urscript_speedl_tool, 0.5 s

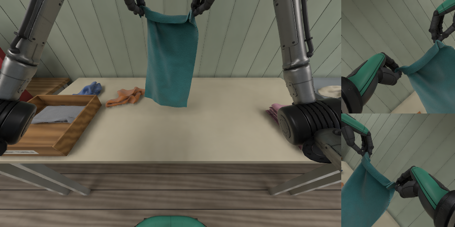R 86 19 522, -34 75 57, -40 -66 64, 0, tips 14 47 121, 18 58 126, 4 49 121, -13 51 122, -28 52 109. L -101 19 522, 24 75 62, -27 66 -70, 0, tips 17 -48 120, 16 -63 126, 4 -54 125, -13 -51 122, -28 -53 109. Base. Head 0 35. Camera 474, 0 69 72, 100 0 0

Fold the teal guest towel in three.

speedl(in_tool([-0.087, 0.091, 0.098, -0.09, -0.03, 0.05]), a=5) # right
rq_move(255) # right
set_thumb([0.000, 0.000, 0.000]) # right
set_index([0.000, 0.000, 0.000]) # right
set_middle([0.000, 0.000, 0.000]) # right
set_ring([0.000, 0.000, 0.000]) # right
set_little([0.000, 0.000, 0.000]) # right
speedl(in_tool([-0.056, -0.104, 0.110, 0.08, -0.05, -0.05]), a=5) # left
rq_move(255) # left
set_thumb([0.000, 0.000, 0.000]) # left
set_index([0.000, 0.000, 0.000]) # left
set_middle([0.000, 0.000, 0.000]) # left
set_ring([0.000, 0.000, 0.000]) # left
set_little([0.000, 0.000, 0.000]) # left
set_base([0.000, 0.000, 0.000])
set_head([0.00, 0.00])
